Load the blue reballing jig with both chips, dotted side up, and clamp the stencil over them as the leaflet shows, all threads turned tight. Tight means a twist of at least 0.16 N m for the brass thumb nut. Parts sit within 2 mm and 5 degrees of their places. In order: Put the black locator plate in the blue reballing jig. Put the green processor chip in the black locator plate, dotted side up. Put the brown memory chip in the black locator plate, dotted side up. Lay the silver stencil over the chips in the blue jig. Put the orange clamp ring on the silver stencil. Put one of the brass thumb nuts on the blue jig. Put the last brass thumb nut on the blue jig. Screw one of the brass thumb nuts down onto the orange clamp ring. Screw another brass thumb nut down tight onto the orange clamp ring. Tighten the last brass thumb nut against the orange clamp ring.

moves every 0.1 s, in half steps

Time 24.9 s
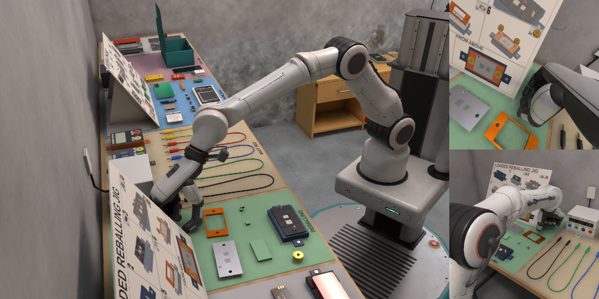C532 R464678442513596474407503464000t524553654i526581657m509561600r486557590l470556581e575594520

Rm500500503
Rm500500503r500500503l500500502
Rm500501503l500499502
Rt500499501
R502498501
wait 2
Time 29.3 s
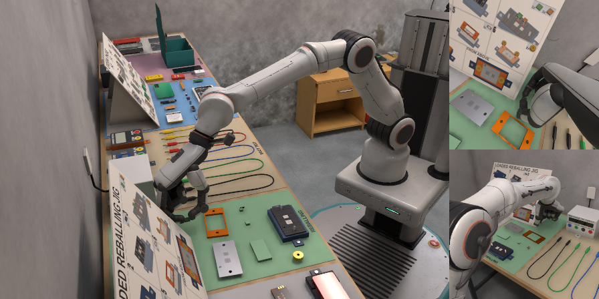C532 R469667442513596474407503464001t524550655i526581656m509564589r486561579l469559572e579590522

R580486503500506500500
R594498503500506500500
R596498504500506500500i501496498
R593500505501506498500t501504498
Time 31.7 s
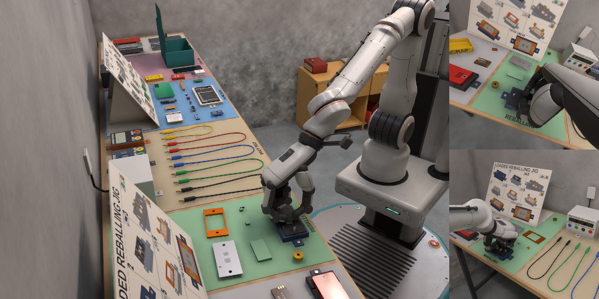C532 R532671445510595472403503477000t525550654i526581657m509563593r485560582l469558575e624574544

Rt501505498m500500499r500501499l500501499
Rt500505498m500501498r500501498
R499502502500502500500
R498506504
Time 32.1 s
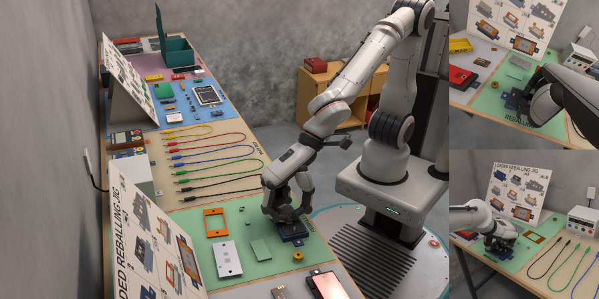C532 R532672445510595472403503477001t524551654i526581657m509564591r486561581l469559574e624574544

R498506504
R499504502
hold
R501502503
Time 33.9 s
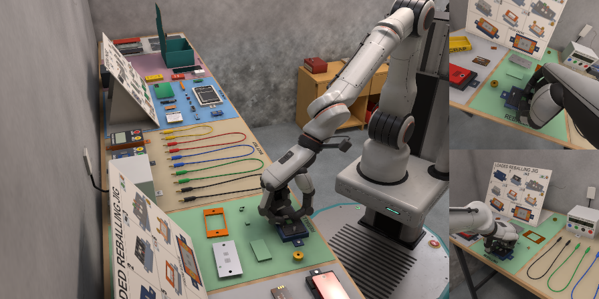C532 R531673445510595472403503477009t524546655i525588657m509564592r486561582l469559574e624574544

Ri500499501
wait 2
Ri500499500
R502498501
R505494503503498499500
R512490504506496497500m500499501r500499501l500499502
R518490505509494496500m500498507r500500504l501498505
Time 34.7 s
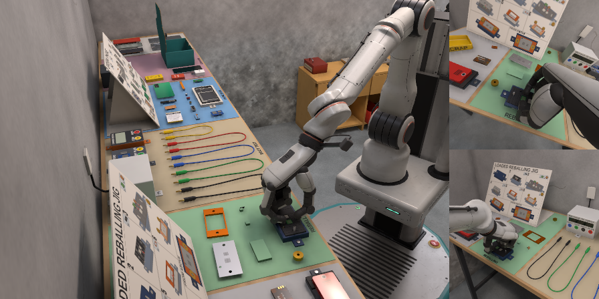C532 R533672446511596474403505476009t524546655i525588657m509564592r486560582l469559574e624574544

R519494506512494495500m500498510r500497508l500499505
R518502505512494495500m500500509r500498507l501498507
R514506503507496495500m500500503r500499503
R508506502504498497500m500500503r500500503l501498504
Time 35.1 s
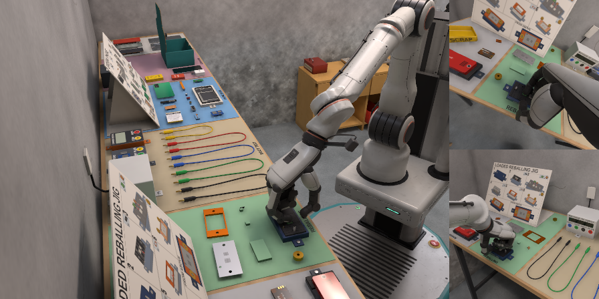C532 R537673447515597482404510473008t524546655i525588657m509562602r486558590l469556582e624574544

Rm500500503r500500503l501500502
R499502502l501500502
Rr500499502
hold
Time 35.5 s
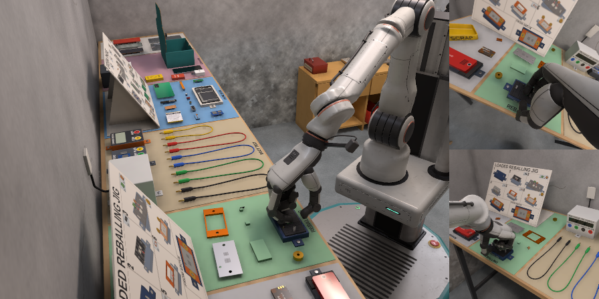C532 R537673447515597483404510473007t524546655i525587657m509562605r486557594l470556585e624574544

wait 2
R502498501
R502492501i499501500
R499478502
R493466505i500499500m500500501
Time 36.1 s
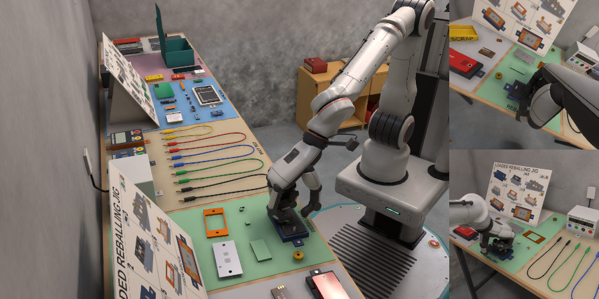C532 R537671447515597483404510473008t524546655i525588657m509562605r486557594l470556585e624574544

R471470520497500501500t501502499i501497499m499500500r500500499l500500499
R445480538496500503500t500501500i500498500m500500501r500500501l501500500
R429490548495500504500t500503499i500498499m500500499r500500499l500500499
R422496551495500504500t500500501i499500500m500500501r500500501l501500500
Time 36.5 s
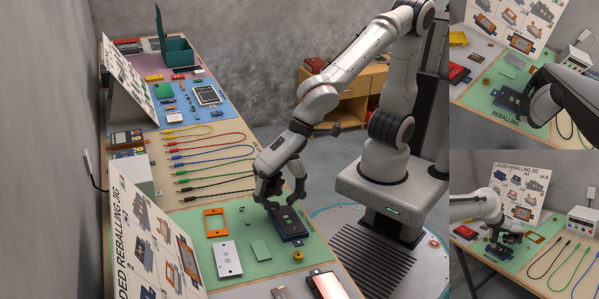C532 R526667454513597480404508473005t524547654i525586656m509562605r486557594l470556584e624574544

R421500553495500504500
R420500555494500506500l500500501
R430504549495500504500
R439510542495500504500
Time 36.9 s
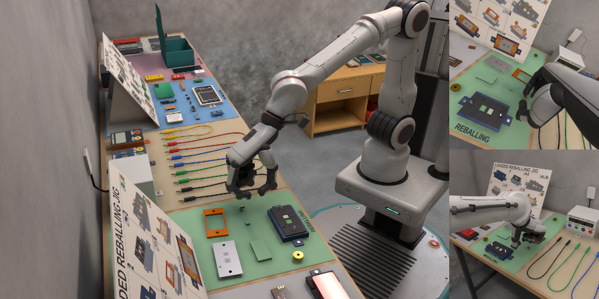C532 R509667464511597477404505472006t524547655i525587656m509561606r486557594l470556585e618574542

R457516529i500499500
R473518520
R485512510
R492508507
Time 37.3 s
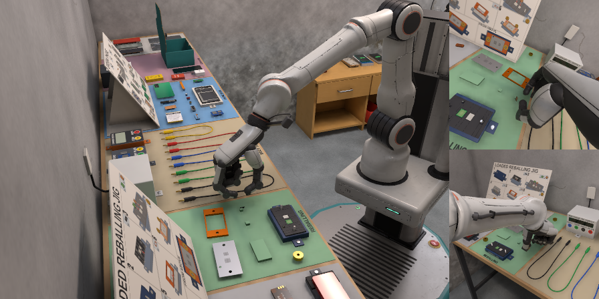C532 R501671469511596476404503471006t524547655i525586657m509561606r486557594l469556585e613575540

hold
hold
R500498500
hold
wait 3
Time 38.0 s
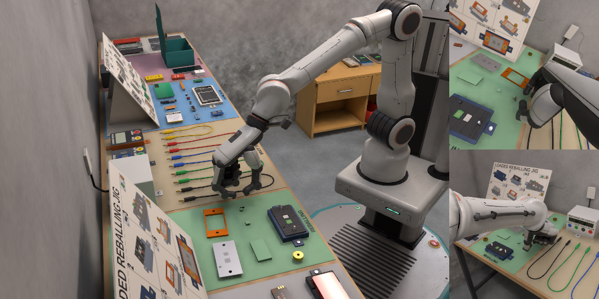C532 R501671469510596476404503472006t524547655i525586657m509561606r486557594l469556585e613575540

R505506487502502501500
R507514474502504501500
R507520474500504500500
R505520482
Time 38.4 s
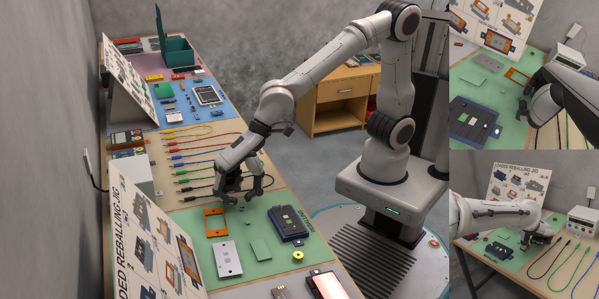C532 R502674465509597476404503474006t524547655i525586657m509561606r486557594l469556585e612575539

R503516495500502500500
R501510498
R502504501
hold
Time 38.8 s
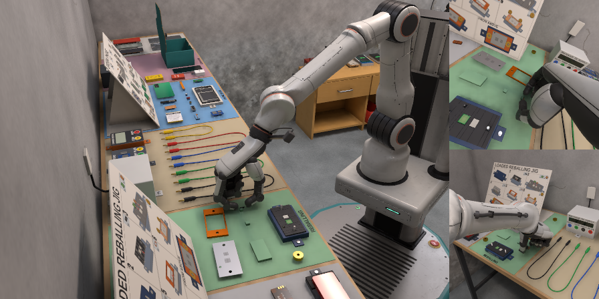C532 R502677464509597476403503475006t524547655i525586657m509561606r486557594l469556585e611575538

hold
hold
R500500500t500505500i501495500
hold
Ri501495500
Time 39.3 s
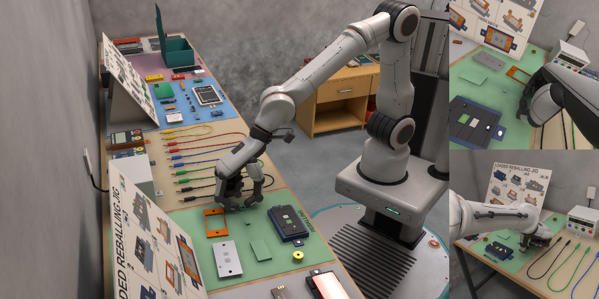C532 R502677464509597476403503475000t524551655i526583657m509562606r486557594l469556585e611575538

Rt500503500i500496500
Rt500500499i500498499m500500499r500500499l501500499
Rt500500499i500498500m500501500l501500500
Rt500501499i500498499m500500499l500500499
